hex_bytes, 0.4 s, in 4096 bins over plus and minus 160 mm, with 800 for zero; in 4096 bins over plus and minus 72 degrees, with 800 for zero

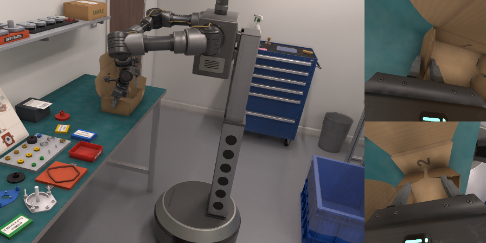R -245 702 1866, 0 100 0, 99 0 -17, 76. L -291 735 1647, -32 93 17, 17 -12 98, 23. Base. Camera 791, 5 44 90, 99 -11 0

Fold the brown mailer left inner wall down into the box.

8008008008008008004E87FA79C89B8A280983BE20800800800
